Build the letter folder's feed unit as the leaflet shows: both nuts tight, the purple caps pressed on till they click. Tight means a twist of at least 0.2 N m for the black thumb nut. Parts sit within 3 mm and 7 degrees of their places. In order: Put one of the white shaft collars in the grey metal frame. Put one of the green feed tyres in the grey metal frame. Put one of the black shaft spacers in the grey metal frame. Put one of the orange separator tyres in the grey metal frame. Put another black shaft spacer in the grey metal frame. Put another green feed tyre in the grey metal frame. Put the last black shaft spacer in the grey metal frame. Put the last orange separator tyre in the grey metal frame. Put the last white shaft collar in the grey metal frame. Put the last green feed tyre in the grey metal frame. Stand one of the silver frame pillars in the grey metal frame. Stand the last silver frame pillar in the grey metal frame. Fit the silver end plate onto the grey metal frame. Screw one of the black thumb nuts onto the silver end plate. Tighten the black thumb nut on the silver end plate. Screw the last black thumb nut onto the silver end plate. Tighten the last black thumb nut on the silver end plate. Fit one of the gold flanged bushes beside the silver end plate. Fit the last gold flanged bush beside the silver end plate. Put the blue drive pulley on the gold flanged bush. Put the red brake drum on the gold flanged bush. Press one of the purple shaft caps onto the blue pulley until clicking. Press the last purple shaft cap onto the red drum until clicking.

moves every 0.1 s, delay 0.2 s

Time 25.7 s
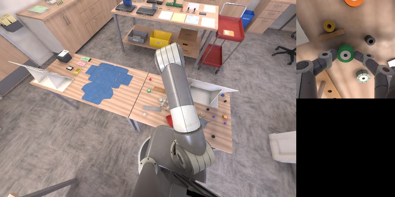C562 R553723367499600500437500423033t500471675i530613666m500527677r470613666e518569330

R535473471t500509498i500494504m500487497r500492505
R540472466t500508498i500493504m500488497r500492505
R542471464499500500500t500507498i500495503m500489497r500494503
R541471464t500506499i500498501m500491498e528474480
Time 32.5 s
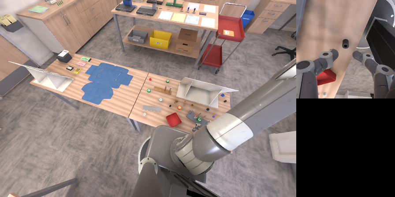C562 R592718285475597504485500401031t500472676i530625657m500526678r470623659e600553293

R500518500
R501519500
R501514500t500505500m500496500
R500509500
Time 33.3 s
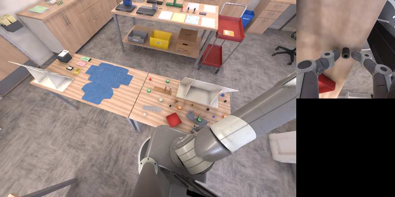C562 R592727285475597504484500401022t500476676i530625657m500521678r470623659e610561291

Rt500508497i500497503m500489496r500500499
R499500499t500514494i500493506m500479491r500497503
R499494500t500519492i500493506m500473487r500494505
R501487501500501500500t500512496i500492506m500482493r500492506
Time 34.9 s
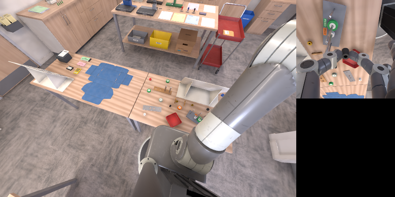C562 R611686312478597511442496419011t500482675i530597675m500516677r470600674e570538298

R504509504t500512495r500497501
Rr500498501
Rt500510496m500484493r500498501
Rt500506498m500490496r500497501
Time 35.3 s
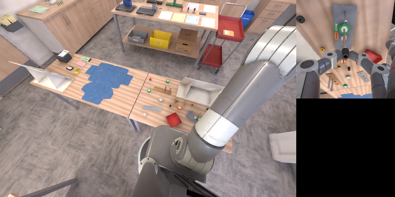C562 R613690316479597512437496422011t500482675i530594677m500516677r470597676e573542302

Rt500504499m500492498r500498500
R501502500m500492497r500498500
R501504500m500491497
R501505500m500492497
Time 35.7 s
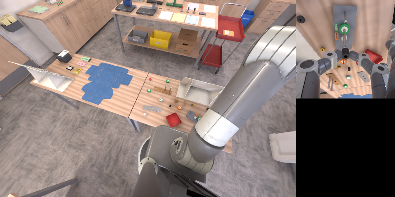C562 R613690316479597512437496422012t500481675i530594677m500517677r470594676e573542302

R501505500
R500505500
R500504500m500493497r500501500
hold
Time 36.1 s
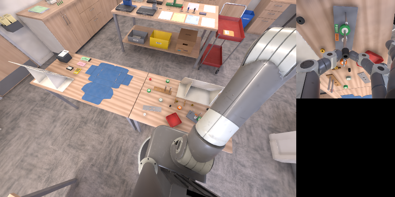C562 R614693316479597512437496422013t500481675i530594677m500517677r470593676e574543303

Rt500504499
hold
hold
R500509500t500506498m500492497
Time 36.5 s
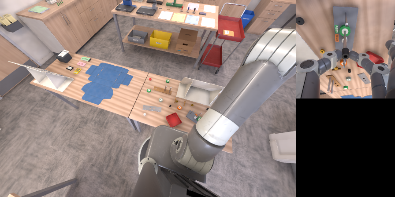C562 R614693316479597512437496422013t500481675i530594677m500516677r470595676e575544303

R500520500
R500529500
R500535500m500491497
R500537499t500507497m500489496
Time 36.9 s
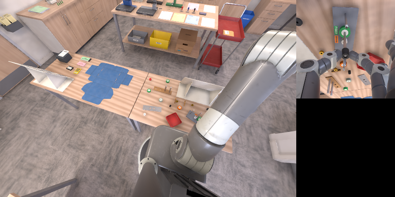C562 R614699316479597512437496422013t500481676i530594676m500516677r470595676e579549307

R500535500t500508497m500488496
R500527500t500509497m500486495
R500519500t500507498m500488496
R500510500t500502499m500496498
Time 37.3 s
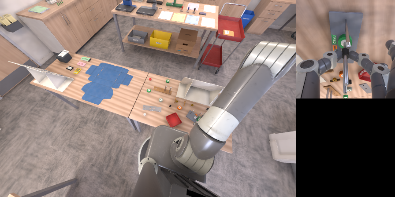C562 R614716316478597512437496422012t500481675i530594676m500516677r470595676e588559312

R500504499t500499500m500501500
R500501500t500498500m500502500
Rt500497500m500503500
Rt500496500m500503500
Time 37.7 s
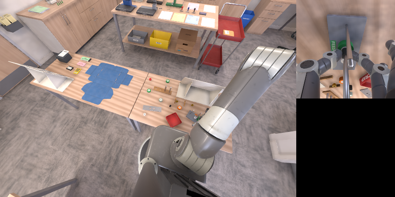C562 R614719316479597512437496422015t500480676i530594676m500518678r470595676e590561313

hold
Rt500497500i500515492m500503500r500515492
R500498500i500517491r500517491
R500489500i500517490r500517490
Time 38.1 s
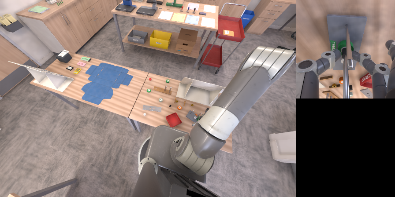C562 R614719316479597512437496422021t500476676i530595676m500521678r470595676e590561313

R500477500t500499500i500516489r500516489
R500461499i500513490r500513490
R501448500t500495500i500509492m500505500r500509493
R503443500500501500500t500487500i500505496m500513500
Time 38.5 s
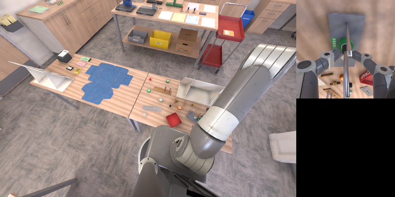C562 R614709316479597513437497422025t500475676i530620661m500523678r470621660e583554310

R510446502499502500500t500486500m500514500r500503497
R530464504498505498500i500501499e489488490
R550487507496509496500e507508507
R557509508495510496500i500500499
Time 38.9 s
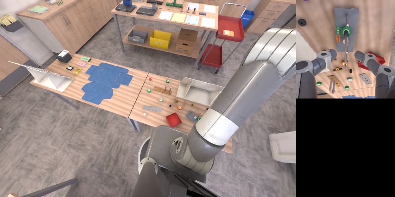C562 R621687317482598513434498425051t500462676i530625657m500536678r470624657e573542302

R556523508496509496500i500504496
R554528507496509495500i500505496
R554529506496510494500
R553530507496510494500
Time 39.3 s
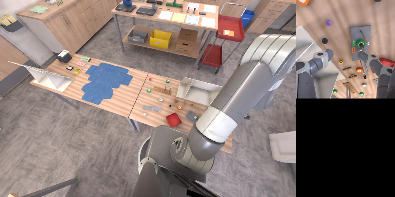C562 R645695320489599508424497436054t500460676i530622660m500537678r470625657e583556312

R551531507496509495500i500501499
R548530507497508495500
R542528506498507495500
R531521504498506496500
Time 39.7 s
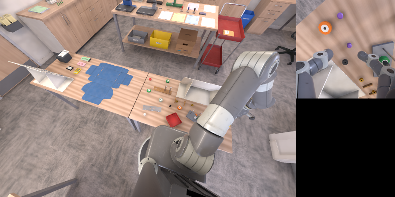C562 R665706322495600503416497446054t500460676i530625657m500538678r470625657e594576320

R519513503
R509506501500501498500
R503502500
hold
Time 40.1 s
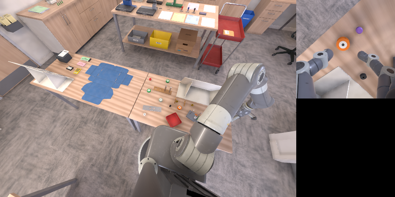C562 R677715324499600500412499452054t500460676i530625657m500538678r470625657e599586322

hold
R500513500
R501526501
R500527501
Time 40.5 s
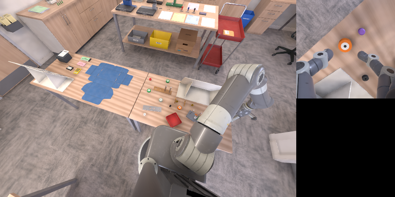C562 R677715324500600500412500452054t500460676i530625657m500538678r470625657e600587322

R500520500t500504500m500497500
R500512499t500507500m500494500
R500508500t500507499i500498502m500490499r500497502
Rt500502500i500499500m500498500r500500501
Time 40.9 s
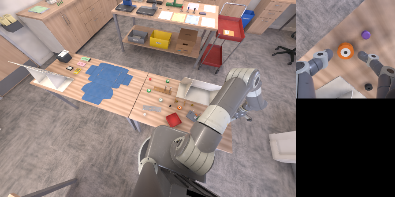C562 R677726324499600500412499452049t500463676i530625657m500535678r470625657e602594323

Rt500505500m500496500
Ri500501499m500497501r500502499
Rt500503499i500503497m500495499
R500499500t500513496i500501499m500479493r500494505
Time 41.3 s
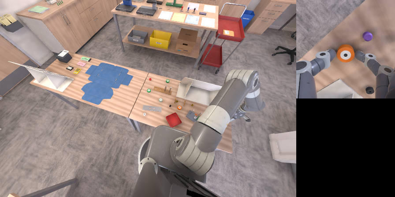C562 R677727324499600500412500452040t500467676i530620661m500530677r470624657e602594323

R500494500t500522492i500496503m500467486r500492506
R498488499i500494505m500470488r500493506
R491481499500499500500t500520494i500494505m500472490r500492506
R483475500500497500500t500518495i500495503m500474491r500492506
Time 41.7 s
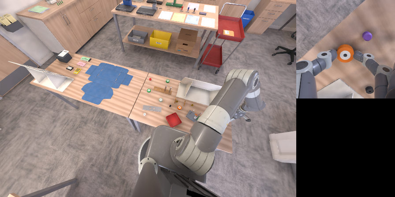C562 R677725324499600500412500452033t500470675i530614666m500526677r470618662e601592323

R472469500499496500500t500516496i500496503m500476492r500492506
R464465499499495501500t500514496i500496503m500478492r500492505e472458499
R459462499500494501500t500512497i500495503m500481494r500492505
R457460499500493501500t500510497i500498501m500483495
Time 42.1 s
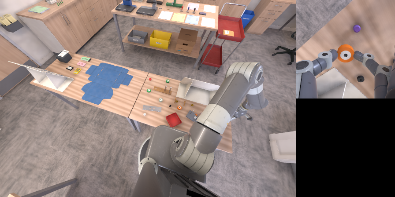C562 R666712324500600500415500447033t500471675i530610669m500527677r470609669e592577323

R454462499499493501500t500509498m500485496r500494503
R451466500499493501500t500508498i500498501m500487496
R447473499499492501500t500507498i500496502m500488496r500496502
R444479498499491501500t500507498m500489497r500496502
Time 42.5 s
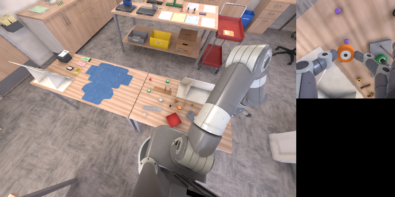C562 R645695324500600501422500438034t500470675i530606671m500527678r470600674e575557318

R443482498498491501500t500506498i500496502r500496502
R443485499498491502500i500496502m500490497
R447494499499491502500i500496502r500498501e471480481
R454503499499493501500t500507498i500497501m500489497e480487486
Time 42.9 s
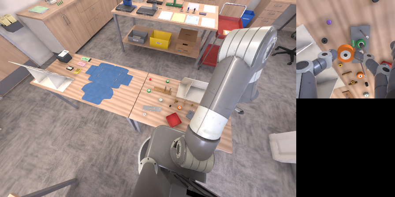C562 R624688323500600500430500429034t500470675i530602673m500527678r470597676e556544311

R469510500499495501500t500508498i500497501m500488497e489496496
R483512501i500497501r500499500e498502504
R494508500i500497501e501503504
Rr500499500e501501501
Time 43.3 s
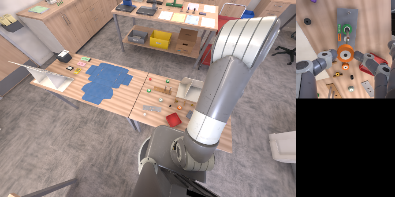C562 R606690323499600499437498422034t500470675i530597675m500527678r470595676e551541308

hold
Rt500506498m500490497
hold
R500502500
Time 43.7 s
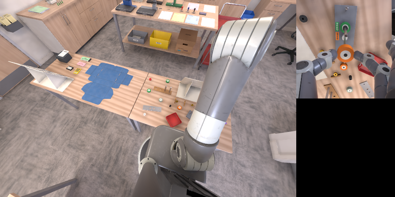C562 R605690323499600499437498423034t500470675i530595676m500527678r470594676e551541308

R500504500
R501505501t500508498m500488496
R501506501
R500505500t500509498m500487496
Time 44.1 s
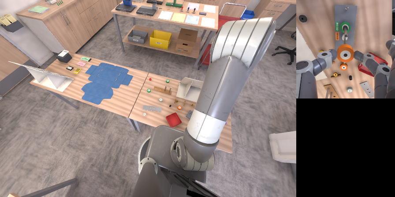C562 R606692323498600499437498423035t500470675i530595676m500527678r470594676e552542309

R500505500m500486496
Rt500509498m500485496
Rm500486496
hold
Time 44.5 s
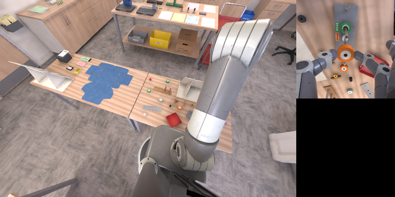C562 R606694323499600498437498423034t500470675i530595676m500527677r470594676e553543310

hold
R500509500t500507498m500488497
R500518500
R500528500m500489497
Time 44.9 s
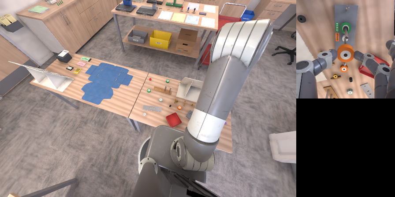C562 R606694323499600499437498423034t500470675i530595676m500528678r470594676e554544311

R500534500t500506498
R500536500m500489497
R500534500
R500526500t500506499
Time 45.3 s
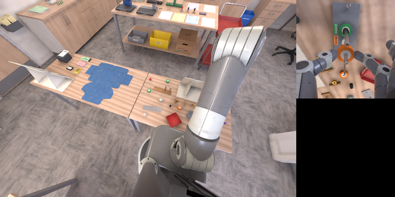C562 R606708323498600498437497423035t500470675i530595676m500528678r470594676e562552319

R500518500t500505499m500492498
R500509500t500502500m500497500
R500504500t500499500m500501500
Rt500498500m500502500
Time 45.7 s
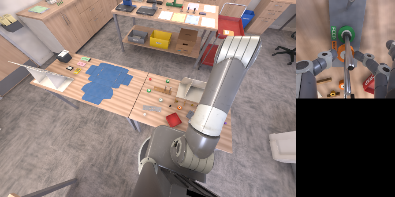C562 R606718323498600498437498423035t500470676i530595676m500528678r470594676e569558322

Rt500497500m500503500
Rt500496500m500504500
Ri500504498r500504498
Rt500497500i500515492m500503500r500516492
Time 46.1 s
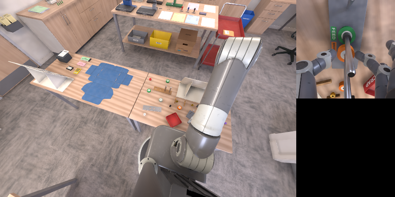C562 R606719323499600499437498423042t500467676i530595676m500532678r470594676e569558322

R500498500i500520489r500517491
R499490500i500519488r500516490
R499479500t500499500i500514490r500514490
R500463500i500510492r500513490
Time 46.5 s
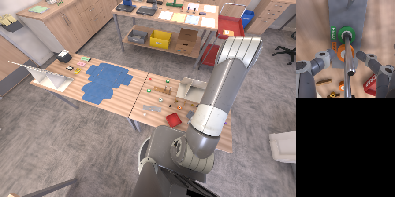C562 R605716323499600499437498423047t500464676i530616664m500534678r470613666e568557321

R498452501500497500500t500504500i500507494m500495500r500509492
R485455507499486498500t500505500r500504496
R472467515498474497500t500505500m500495500
R463487520497466496500t500505500m500495500
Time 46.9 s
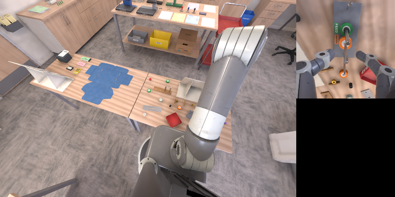C562 R601697325501600499449499414040t500467676i530624657m500530678r470621660e553545313

R459505522498461495500t500506498i500498502m500489497r500503497
R457517523499459494500t500502500i500501500m500498500r500504496
R457521523500460494500r500503497
R457523522501460495500r500503497
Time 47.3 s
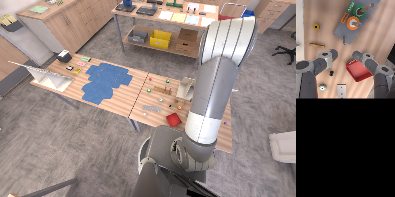C562 R586698333509600499498499400028t500472675i530624657m500523677r470619662e541542310

R458523521502460495500r500503497
R458522521503460496500r500503497
R458522521504461497500r500503497
R462520521505464498500
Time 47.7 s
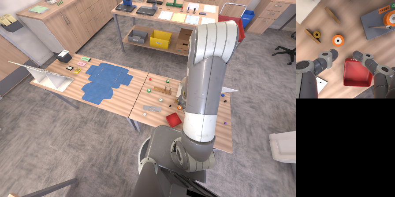C562 R565710344515598510563498422032t500471676i530624658m500526678r470617664e537546315

R467518518505468498500r500505496e508513514
R476513513504476499500e504511511
R484508508502485500500r500506495e505507507
R493504504501493501500i500501499r500505496e506503504
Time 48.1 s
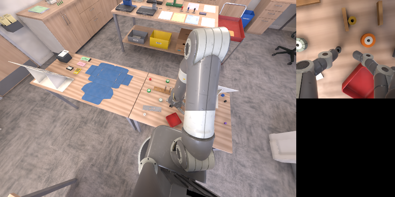C562 R552717351511597521590499456032t500471676i530624658m500526678r470620661e539552321

Rr500504496e505501501
hold
hold
R501509500
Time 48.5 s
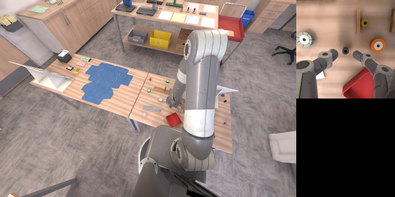C562 R551718352510597521591500460032t500471676i530624658m500526678r470623658e540553322

R501519500
R501519500
R500514500t500504500m500496500
R500509499t500510500m500495500
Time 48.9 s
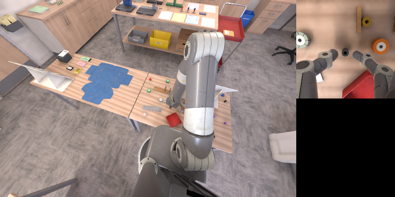C562 R551725352510597521591500459032t500471676i530623658m500526678r470624657e541558326

R500505499t500505500m500495500
R500502500t500505500m500495500
R500501500t500504500m500495500
Rt500507498i500500499m500490497r500498502
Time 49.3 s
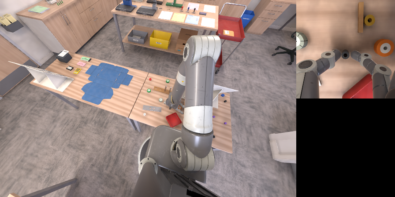C562 R551727352510597522591500459020t500477676i530623658m500521678r470624657e542561329

Rt500516494i500497503m500477490r500494505
R500499500i500493506r500493506
R500493500t500508497i500491507m500488495r500492506
R502486498500502500500t500504499i500491507m500492497r500492506
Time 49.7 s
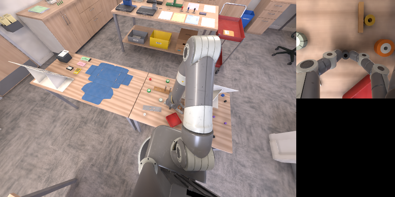C562 R551727352510597522591500459012t500482675i530619662m500517677r470620661e542561329

R511480494500511499500i500493505r500492506
R521475489500520499500i500495503r500492505
R530469484500529500500t500505498m500491497r500492505
R537465480499536499500t500507498i500496502m500489496r500492505
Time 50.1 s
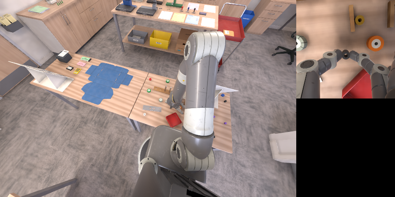C562 R558717348515597519580500440013t500481675i530608670m500517678r470608669e540553322

R538465480499537499500t500508497i500494503m500487495r500492505
R535465482499536499500t500509496i500494504m500485494r500492504e466485477
R535467482499535499500t500510496i500494503m500484493e465491482
R536467482499535499500t500510496m500483493r500496502
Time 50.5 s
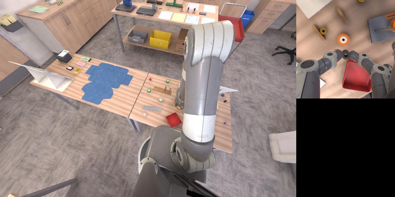C562 R572703340521597509543499410012t500482675i530603673m500517677r470600674e532543310

R537468482499536499500t500510496i500498501m500482492r500497501
R541471480498539499500t500511496i500497501m500481492
R544477479498541499500
R543490480498540499500t500512496
